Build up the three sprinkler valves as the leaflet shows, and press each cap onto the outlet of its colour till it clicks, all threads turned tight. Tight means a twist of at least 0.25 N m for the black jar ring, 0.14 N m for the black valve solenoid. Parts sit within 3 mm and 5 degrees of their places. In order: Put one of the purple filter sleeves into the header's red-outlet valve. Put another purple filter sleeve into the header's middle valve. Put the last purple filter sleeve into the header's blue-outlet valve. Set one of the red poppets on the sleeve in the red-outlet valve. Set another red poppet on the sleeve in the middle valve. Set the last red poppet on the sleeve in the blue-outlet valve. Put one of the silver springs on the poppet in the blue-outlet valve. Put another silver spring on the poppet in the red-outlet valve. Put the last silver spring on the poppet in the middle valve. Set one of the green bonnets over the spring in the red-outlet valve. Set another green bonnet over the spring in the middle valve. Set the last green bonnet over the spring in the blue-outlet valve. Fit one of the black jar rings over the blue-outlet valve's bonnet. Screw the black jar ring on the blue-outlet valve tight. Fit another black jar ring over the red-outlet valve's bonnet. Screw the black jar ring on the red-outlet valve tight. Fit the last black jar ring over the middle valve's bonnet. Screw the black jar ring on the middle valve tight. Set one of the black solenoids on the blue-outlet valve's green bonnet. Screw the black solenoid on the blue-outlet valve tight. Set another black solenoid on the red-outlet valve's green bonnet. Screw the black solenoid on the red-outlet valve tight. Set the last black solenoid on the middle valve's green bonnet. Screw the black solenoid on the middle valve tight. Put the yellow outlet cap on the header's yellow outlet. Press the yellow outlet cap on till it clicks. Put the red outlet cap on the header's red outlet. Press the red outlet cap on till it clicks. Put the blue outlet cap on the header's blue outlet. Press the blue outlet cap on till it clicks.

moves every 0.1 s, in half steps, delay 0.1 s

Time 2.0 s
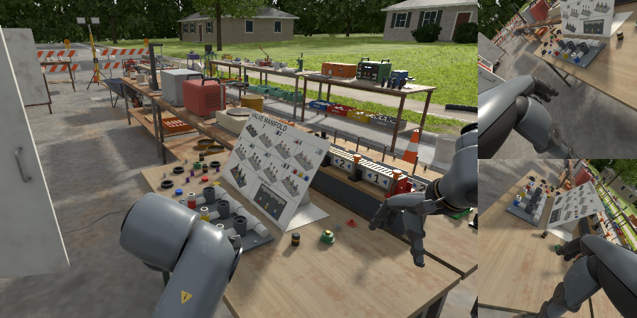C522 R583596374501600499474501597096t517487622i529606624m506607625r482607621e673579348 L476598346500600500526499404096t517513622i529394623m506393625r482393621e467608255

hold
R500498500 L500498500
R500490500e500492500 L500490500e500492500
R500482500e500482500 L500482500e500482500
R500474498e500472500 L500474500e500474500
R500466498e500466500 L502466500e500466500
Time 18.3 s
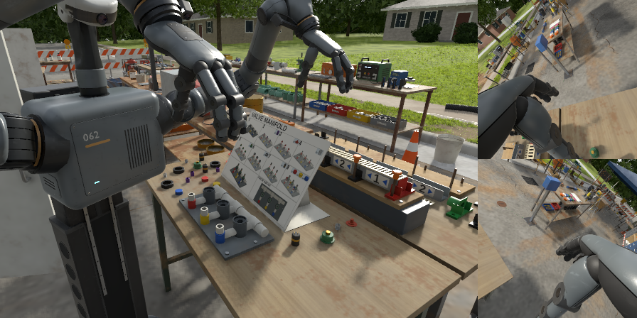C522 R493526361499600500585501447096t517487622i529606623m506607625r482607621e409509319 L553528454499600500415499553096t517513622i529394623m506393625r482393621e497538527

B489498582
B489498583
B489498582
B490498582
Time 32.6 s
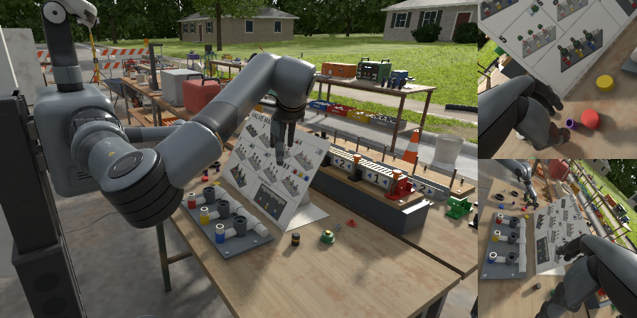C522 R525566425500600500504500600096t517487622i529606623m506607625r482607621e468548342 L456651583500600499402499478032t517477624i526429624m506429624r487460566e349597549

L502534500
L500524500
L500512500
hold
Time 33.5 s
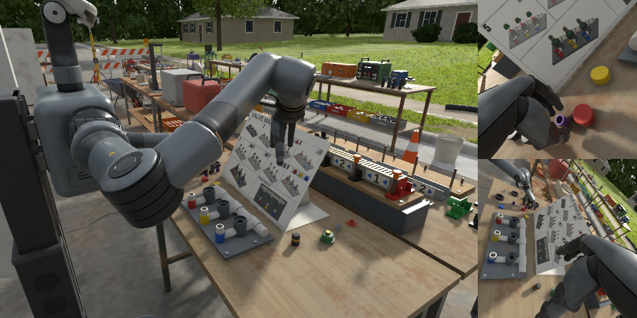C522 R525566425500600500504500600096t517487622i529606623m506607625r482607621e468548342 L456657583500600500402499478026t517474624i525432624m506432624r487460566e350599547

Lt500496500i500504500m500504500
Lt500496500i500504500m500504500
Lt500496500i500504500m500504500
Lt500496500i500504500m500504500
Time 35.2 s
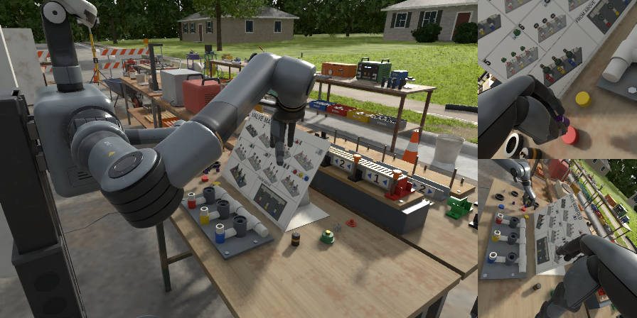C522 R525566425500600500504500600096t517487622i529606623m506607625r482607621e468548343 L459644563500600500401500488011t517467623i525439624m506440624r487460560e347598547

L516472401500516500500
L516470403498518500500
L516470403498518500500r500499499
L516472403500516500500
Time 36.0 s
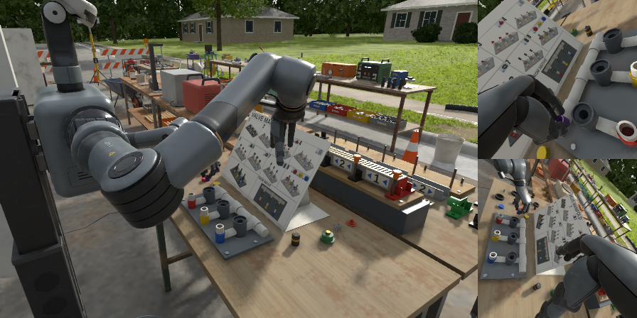C522 R525566425500600500504500600096t517487622i529606623m506607625r482607621e468548342 L466632522500600500401500513011t517467623i525439624m506440624r487458558e357603545

L504516479500508500500
hold
hold
hold
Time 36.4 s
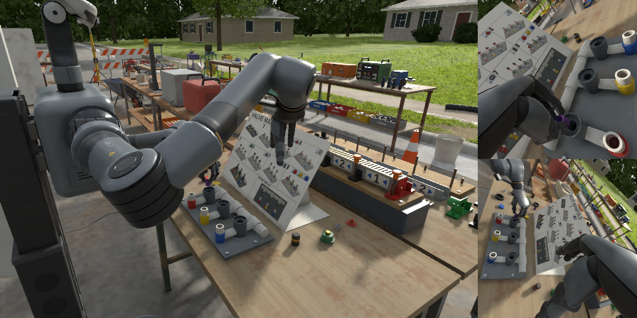C522 R525566425500600500504500600096t517487622i529606623m506607625r482607621e468548342 L467634518500600500402500518011t517467623i525439624m506440624r487458558e358604544

L502512500502500500500
L504524499
L502528498504500499500
L500526498
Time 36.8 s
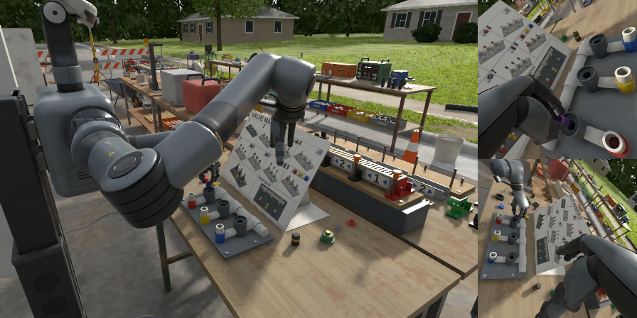C522 R525566425500600500504500600096t517487622i529606623m506607625r482607621e468548342 L467638518500600501402500518011t517467623i525439624m506440624r487458558e358605543

L500518500
L500512500
L500512500
L500510500
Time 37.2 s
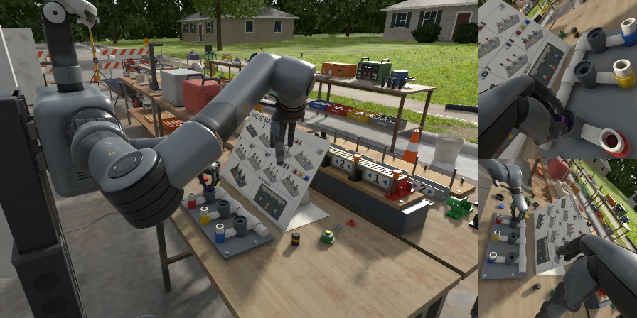C522 R525566425500600500504500600096t517487622i529606623m506607625r482607621e468548342 L467642518500600502402500518011t517467623i525439624m506440624r487458558e357605542

L500506500
hold
hold
hold
L500500500500498500500t501497499i500502499m500502499
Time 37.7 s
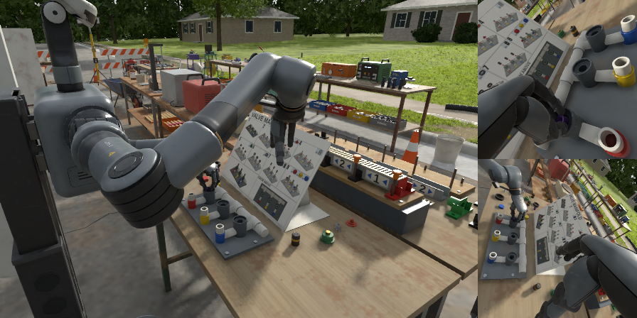C522 R525566425500600500504500600096t517487622i529606623m506607625r482607621e468548342 L467643518500600502402500518011t517467623i525439624m506440624r487458558e357606542

Lt500499500i500501500m500501500
L500498500t500501500i500499500m500499500
L500498500502498500500t500502500i500498500m500498500
Lt500502500i500497500m500497500
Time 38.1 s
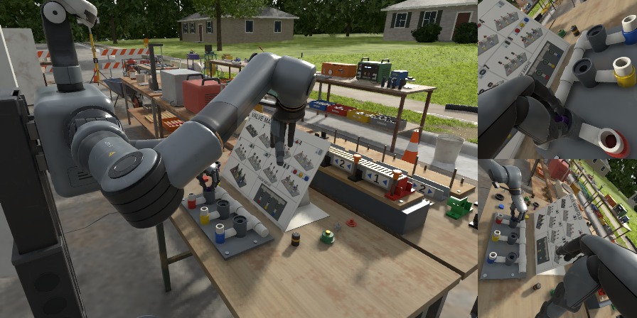C522 R525566425500600500504500600096t517487622i529606623m506607625r482607621e468548342 L467643518500600502401500517013t517468624i525438625m506439625r487458558e357606542

Lt500503500i500497500m500497500
L500498498t500504500m500497500
L500496500498498500500t500504500
L498498500t500504500
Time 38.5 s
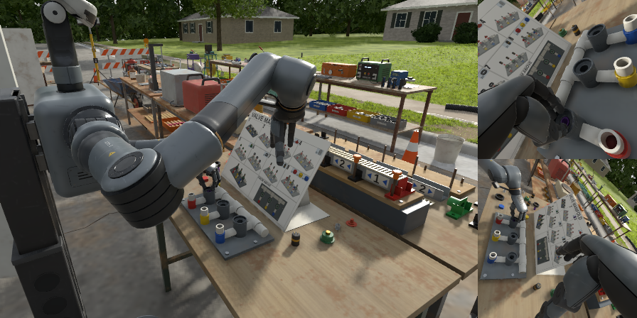C522 R525566425500600500504500600096t517487622i529606623m506607625r482607621e468548342 L467642518500600503401500516019t517471623i525435624m506435625r487458558e357606541

Lt500501500i500499500m500499500r500501504
Lr500501505
Lr500501506
L500496502t500503500i500497500m500497500r500501505
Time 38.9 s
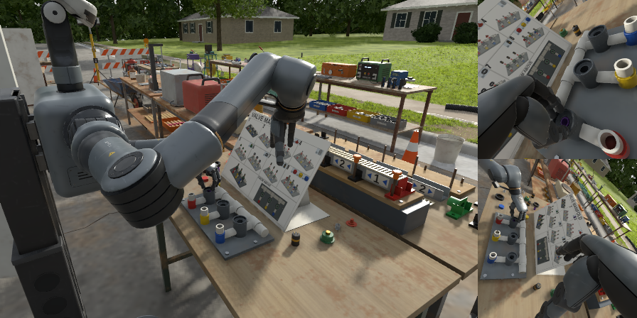C522 R525566425500600500504500600096t517487622i529606623m506607625r482607621e468548342 L467642518500600502401500515022t516473623i525434625m506434625r487459562e357606541

L495482507t500504500i500495500m500495500
L487468519500498500500m500496500
L470478546500494500500r500500501
L453498572500490500500
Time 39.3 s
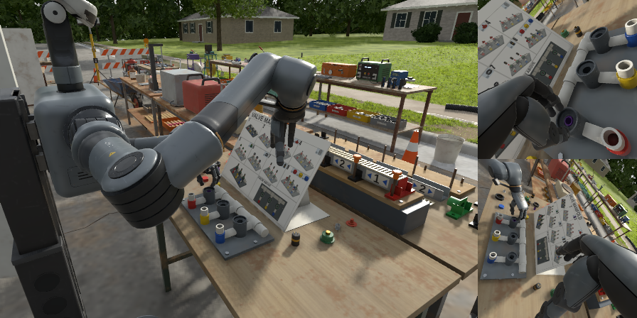C522 R526566425500600500504500600096t517487622i529606623m506607625r482607621e468548342 L465638521500600502401500514030t516476623i526430625m506430625r487460566e353603544

L443508586500488500500
L442512590498488500500
L444512588498486500500
L444512588500486500500
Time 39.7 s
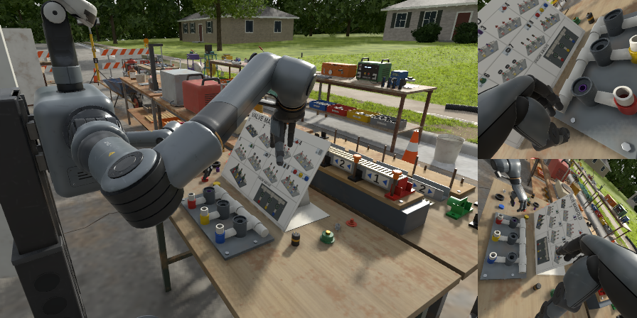C522 R525566425500600500504500600096t517487622i529606623m506607625r482607621e468548343 L453640540500600501400500505031t516476623i526429625m506430625r487460567e338596545

L444512588500486500500
L444512588498486500500
L450512581498486500500
L458512569500488500500
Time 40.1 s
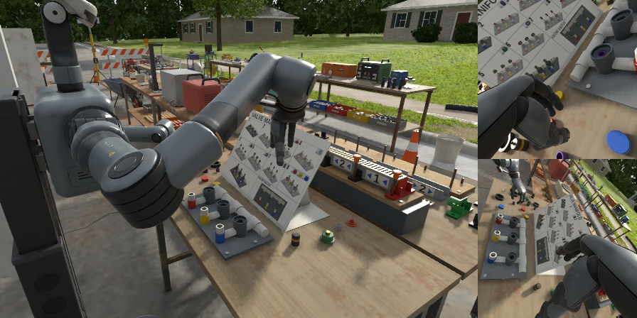C522 R525566425500600500504500600096t517487622i529606623m506607625r482607621e468548343 L440642560500600500400500494031t516476623i526429625m506430625r487460567e327588545

R500500500 L469516551500490502500
L480520532500492502500
L489514516
L496504503500498500500
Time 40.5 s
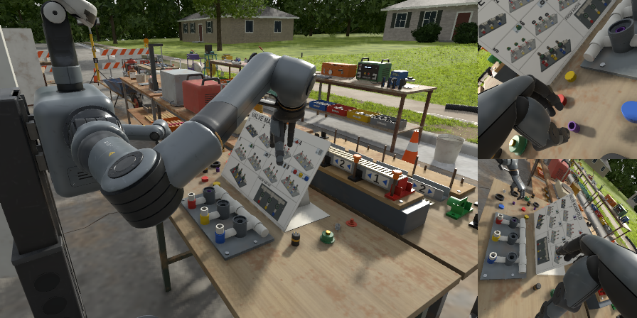C522 R525566425500600500504500600096t517487622i529606623m506607625r482607621e468548342 L434646570499600500401499487031t516476623i526429625m506430625r487460567e325587544

hold
hold
hold
hold
L506516497
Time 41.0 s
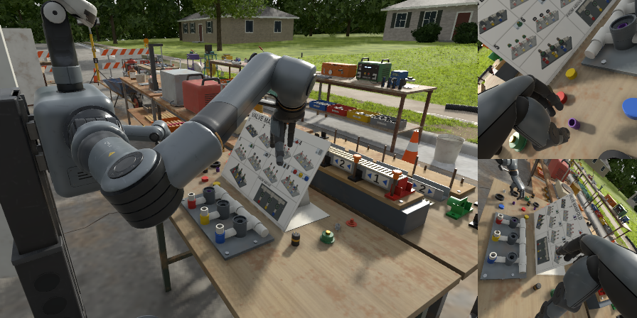C522 R525566425500600500504500600096t517487622i529606623m506607625r482607621e468548342 L434646570499600500401499486031t516476623i526429625m506430625r487460567e325587544

L509530492
L507538495
L504540497
L502534500
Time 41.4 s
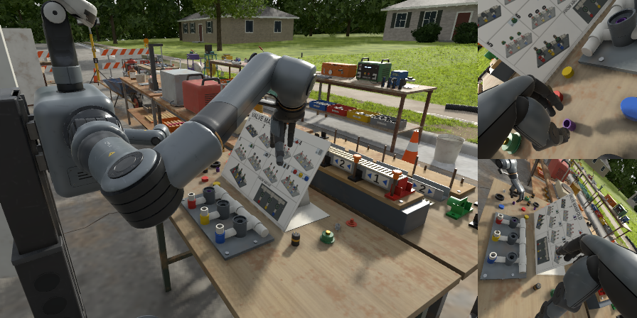C522 R525566425500600500504500600096t517487622i529606623m506607625r482607621e468548342 L435653569499600500401499487031t516476623i526429625m506430625r487460567e327591543

L500524500
L500512498
L500504500
hold
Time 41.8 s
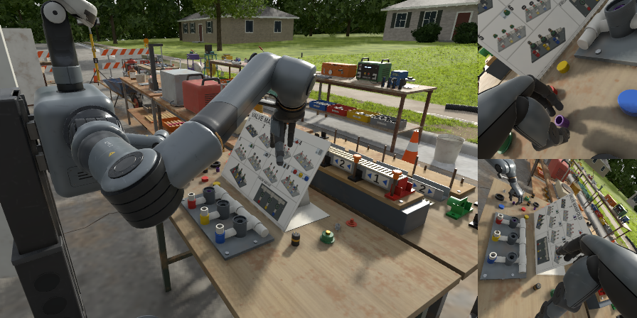C522 R525566425500600500504500600096t517487622i529606623m506607625r482607621e468548342 L435657568499600500401499487031t516476623i526429625m506430625r487460567e328592542

hold
Lt500497500i500502500m500503500
Lt500495500i500505500m500505500
Lm500505500
Lt500496500i500505500m500505500
Lt500497500i500505500m500505500
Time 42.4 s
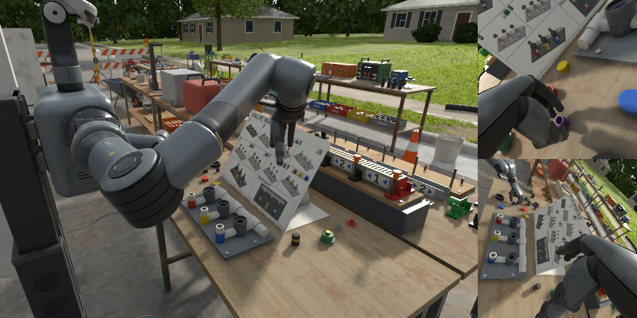C522 R525566425500600500504500600096t517487622i529606623m506607625r482607621e468548342 L435657568499600500401499487022t517472623i525434625m506434625r487460567e328592542

Lt500497500i500505500m500505500
Lt500497500i500505500m500505500
Lt500496500i500505500m500505500
Lt500501500i500505500m500501500
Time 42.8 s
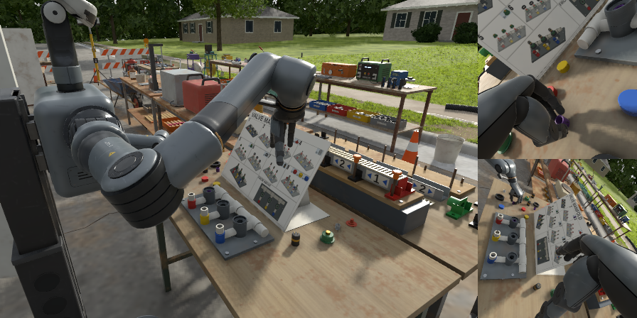C522 R525566425500600500504500600096t517487622i529606623m506607625r482607621e468548342 L435657568499600500401499487014t517470623i525439625m506440625r487460567e328592542

Lt500498500i500501500m500502499
Lt501494498i500502499m500503498r500500498
Li500501499r500500497
L500496500i500502499m500503499
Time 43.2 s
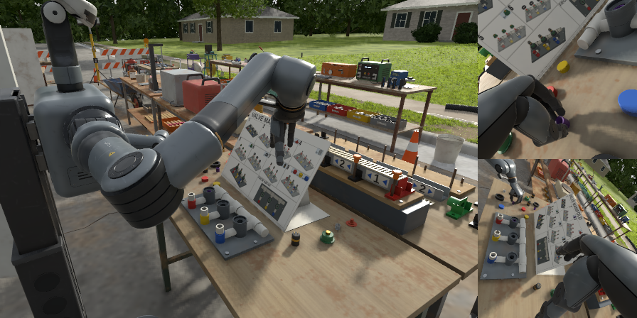C522 R525566425500600500504500600096t517487622i529606623m506607625r482607621e468548342 L435657568499600500401499487012t517469623i525441625m506441625r487460566e328592542

L500476498500502500500r500500497
L503452495t500495499r500500497
L514432477500506500500
L526424456500510500500
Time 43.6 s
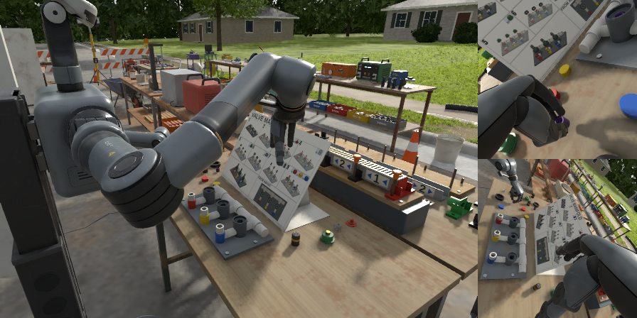C522 R525566425500600500504500600096t517487622i529606623m506607625r482607621e468548342 L436650567500600500401499488012t517469623i525440625m506441625r487460562e327589544

L541436435500514500500r500499499
L550452421498514500500
L555468412498516500500e546528507
L556480408500518500500t501494499i500503499
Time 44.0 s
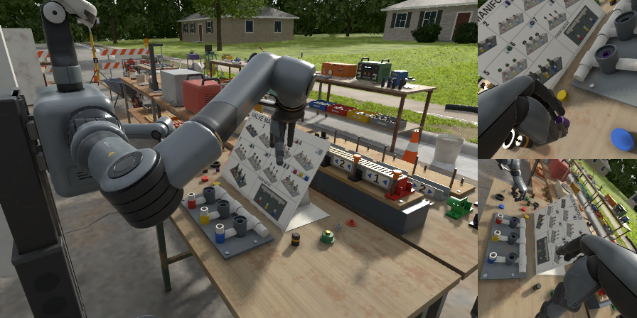C522 R525566425500600500504500600096t517487622i529606623m506607625r482607621e468548342 L446637552499600500400499498012t516469623i525440625m506441625r487459560e334591547

L558488408500518500500r500499499
L558494408500518500500
L556496408500518500500m500504499
L558496408500520500500
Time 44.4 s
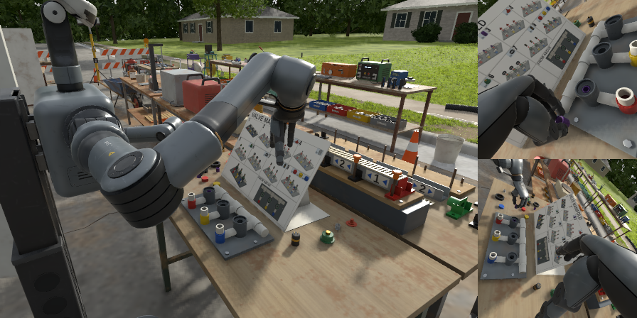C522 R525566425500600500504500600096t517487622i529606623m506607625r482607621e468548342 L458635532499600500401499512012t517469624i525441624m506441625r487458560e349598547

L558496408498520498500i500502500m500503499
L557496406498518498500
L556496408500518500500
L556496410500518500500i500503499
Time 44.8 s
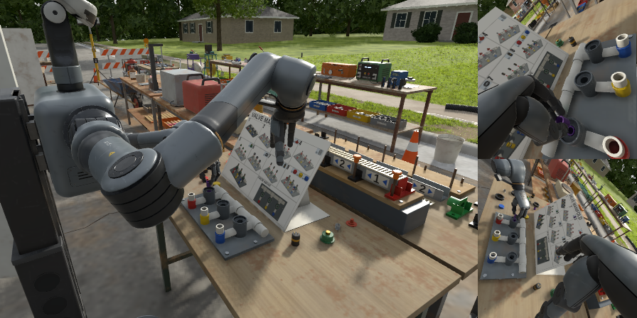C522 R525566425500600500504500600096t517487622i529606623m506607625r482607621e468548342 L471634511499600500404499526012t517469624i525440625m506441625r487458560e368604545

L551498417500516500500
L543502429500514498500t500493498m500504498
L529512450500512498500i500503499r500500499
L517522472498510500500
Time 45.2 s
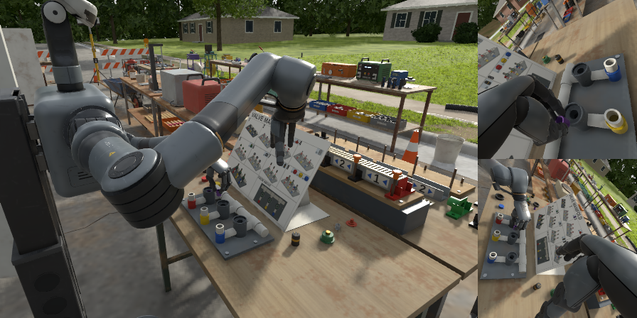C522 R526566425500600500504500600096t517487622i529606623m506607625r482607621e468548342 L482635494499600501407499538011t517469624i525441625m506441625r487458560e382605540

L506516489498506500500
hold
hold
hold
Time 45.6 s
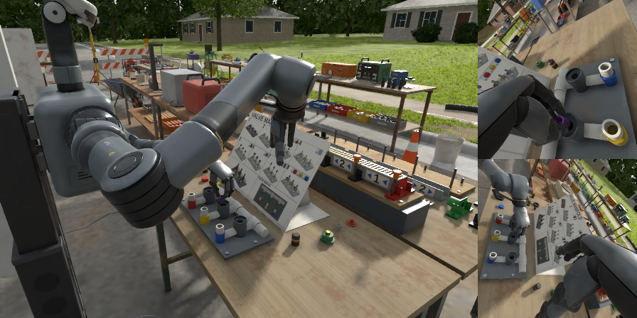C522 R525566425500600500504500600096t517487622i529606623m506607625r482607621e468548342 L483637491498600500409499541011t516469623i525441625m506441625r487458559e383606539

L504512499502500498500
L506522501504500497500
L504520501
L500514500502500500500
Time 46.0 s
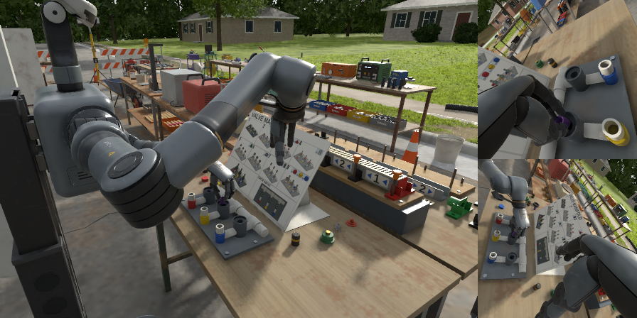C522 R525566425500600500504500600096t517487622i529606623m506607625r482607621e468548342 L484640491500600502409499541011t516469623i525441625m506441625r487458559e383606539

L500512498
L500510498
L498508500
hold
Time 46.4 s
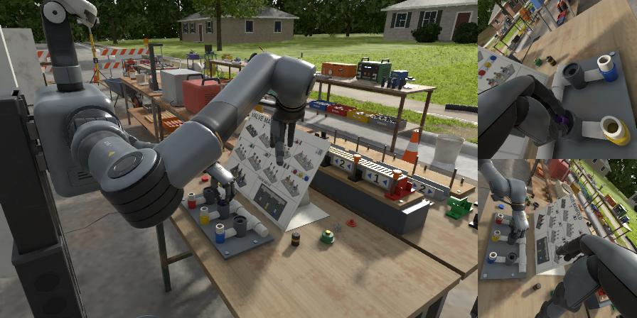C522 R525566425500600500504500600096t517487622i529606623m506607625r482607621e468548342 L484643491500600502409499541011t516469623i525441625m506441625r487458559e382607538

hold
hold
L500498500t500496499i500501499m500502499
L500498500500498500500t500499500i500501500m500501500
Lt500501500i500499500m500499500
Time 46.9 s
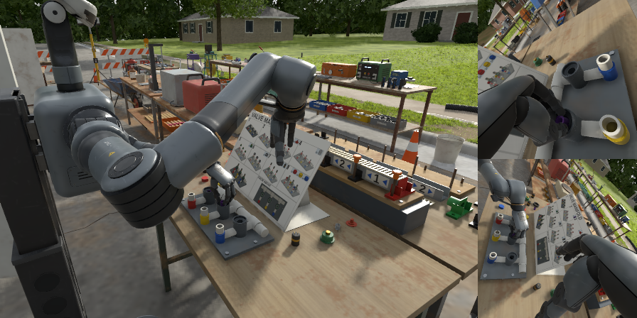C522 R525566425500600500504500600096t517487622i529606623m506607625r482607621e468548342 L484643491500600502409499541012t516469623i525441624m506441625r487458559e382607538

L500498500t500502500i500498500m500498500
L500498500500498500500t500502500i500497500m500498500
Lt500503500i500497500m500497500
L500498500t500504500i500496500m500496500
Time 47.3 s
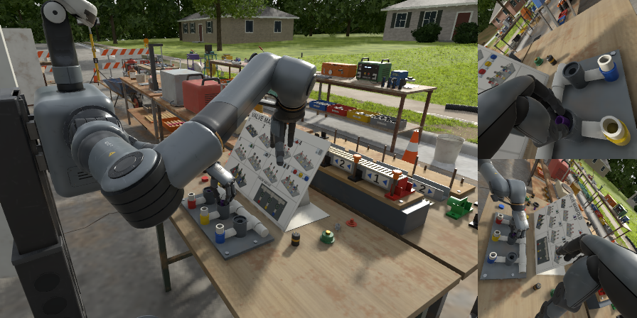C522 R525566425500600500504500600096t517487622i529606623m506607625r482607621e468548342 L484643491500600502408499540016t516471624i525438625m506439625r487458559e382607538

Lt500504500
L500498500t500502500i500497500m500497500r500501502
Lt500499500r500501504
Lr500501505
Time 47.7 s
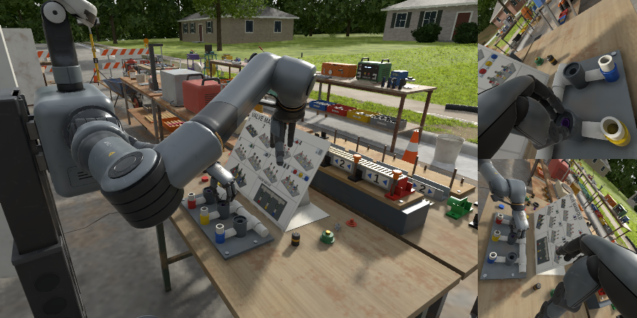C522 R525566425500600500504500600096t517487622i529606623m506607625r482607621e468548342 L484642491500600502408499540023t516474624i525434625m506435625r487459560e382607538

Lt501498500r500501505
L500496502t501502500i500497500m500497500r500501504
L497478505500498500500t500504500i500496500m500495500r500500503
L492462512t500504500
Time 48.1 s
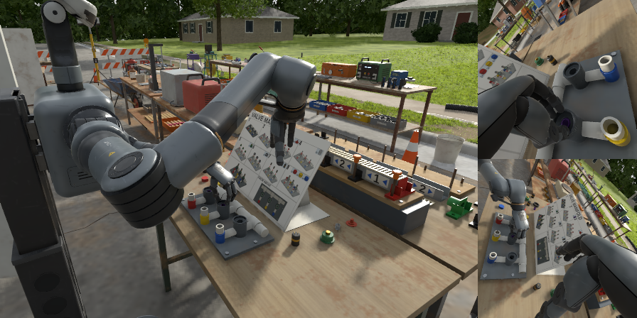C522 R525566425500600500504500600096t517487622i529606623m506607625r482607621e468548342 L484641492500600502408499540025t517474624i525433625m506433625r487460566e382607538

L477472541500490500500i500498500
L465488572500482500500
L458500589500478500500
L459506593500474500500
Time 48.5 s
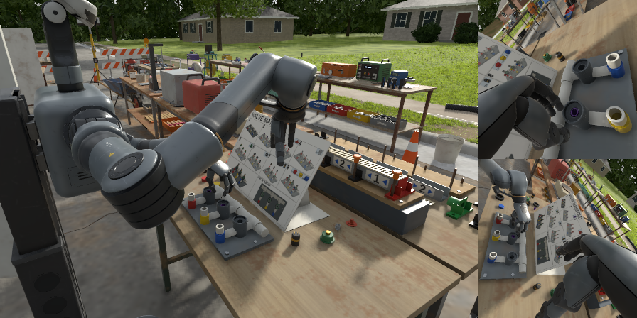C522 R525566425500600500504500600096t517487622i529606623m506607625r482607621e468548342 L479636503500600502405499531031t517477624i526430625m506429625r487460567e372605543

L461508597500470500500
L467508596500468500500
L471508595500466500500
L473508595500466500500
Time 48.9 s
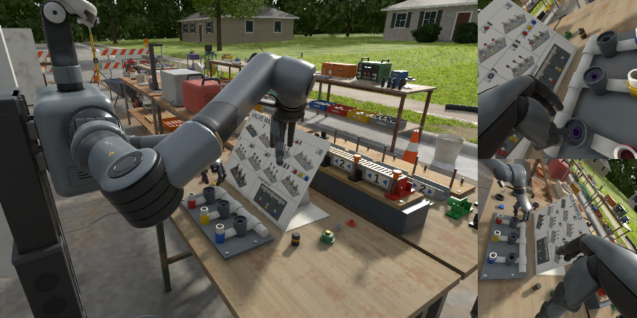C522 R525566425500600500504500600096t517487622i529606623m506607625r482607621e468548342 L470638524500600502400499508031t517477624i526430625m506429625r487460567e359603545

L478508596500464500500
L483508593500464500500
L487506592500466500500
L489506592500466500500
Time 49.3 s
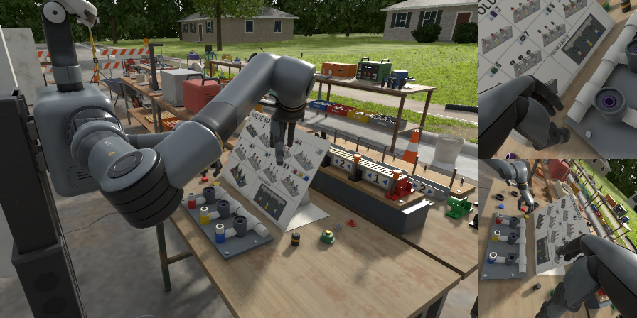C522 R525566425500600500504500600096t517487622i529606623m506607625r482607621e468548342 L466640545499600501402500481031t517477624i526430625m506429625r487460567e353602545

L491506593500464500500
L495506593500464500500
L500506594500464500500
L502508597500466500500
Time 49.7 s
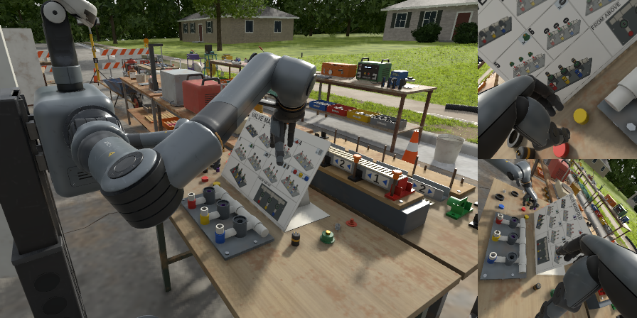C522 R525566425500600500504500600096t517487622i529606623m506607625r482607621e468548342 L464641566499600500411499455031t517477624i526430625m506429625r487460567e355602545

L507506600500466500500
L511506598500468500500
L511506588502470500500
L510508575502472498500
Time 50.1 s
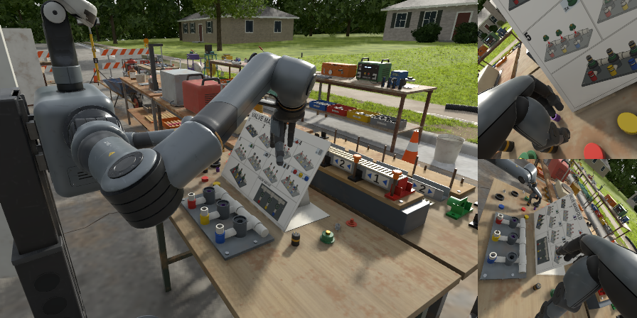C522 R525566425500600500504500600096t517487622i529606623m506607625r482607621e468548342 L466643587499600499425499434031t517477624i526430625m506429625r487459567e363602547

L510514553502476498500
L506518533502480500500
L503512516
hold
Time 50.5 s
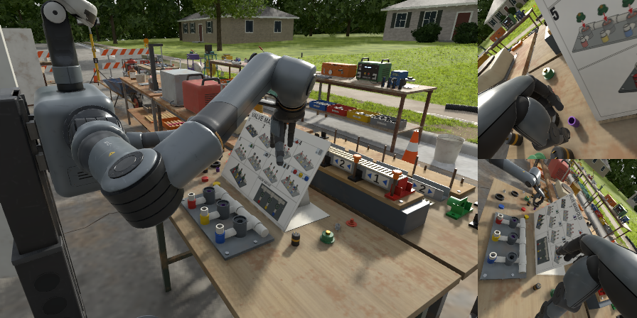C522 R525566425500600500504500600096t517487622i529606623m506607625r482607621e468548342 L468646598500600499437499422031t517477624i526430625m506429625r487459567e368602546

L500500500500500500500
hold
L502502500
L508516500
L515530501
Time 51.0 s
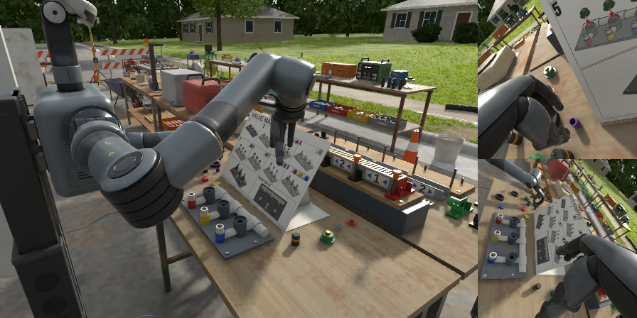C522 R525566425500600500504500600096t517487622i529606623m506607625r482607621e468548342 L468647598500600500437499422031t517477624i526430625m506429625r487459567e369602546

L513538502
L508542500
L502538500
L500528500500500500500
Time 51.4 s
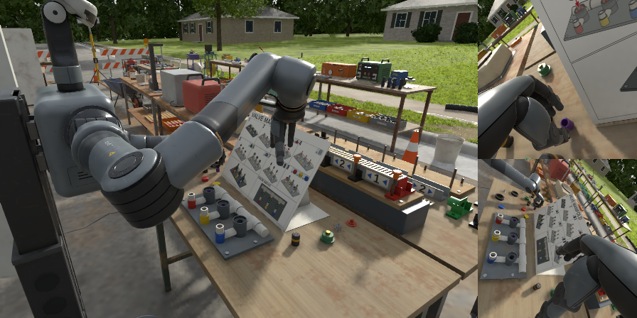C522 R525566425500600500504500600096t517487622i529606623m506607625r482607621e468548342 L470655599499600499437499422031t517477624i526430625m506429625r487459567e372604544

L498514500
hold
hold
L500500500t500494500i500505500m500506499
hold
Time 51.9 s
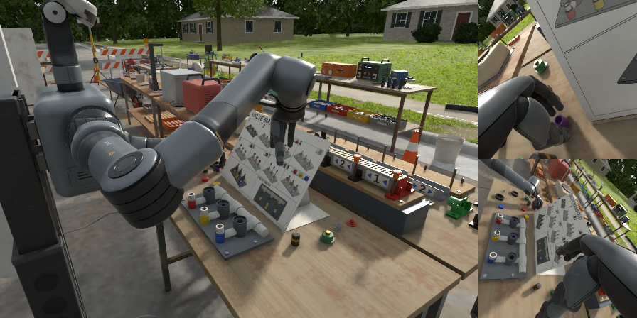C522 R525566425500600500504500600096t517487622i529606623m506607625r482607621e468548342 L470658599499600500437499422031t517477624i526430625m506429625r487459567e373604544

Li500505500m500506500
Lt500496500i499505500m500505500
Lt500496500i500505500m500505500
Lt500496500i499505500m500505500
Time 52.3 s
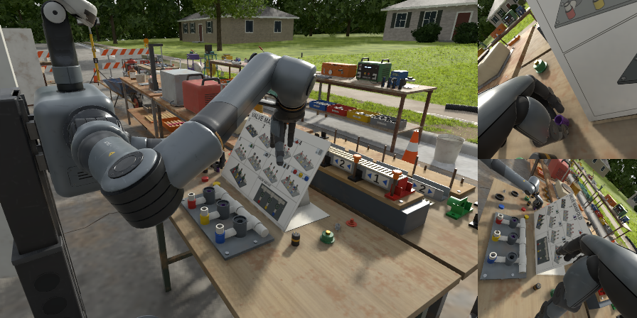C522 R525566425500600500504500600096t517487622i529606623m506607625r482607621e468548342 L470658599499600500437499422017t517470624i525436625m506437625r487459567e373604544

Lt500496500i499506500m500505500
Lt500501500i500504500m500501500
Lt500496499i500502499m500501499r500500499
Lt501492497i500502498m500502498r500500497
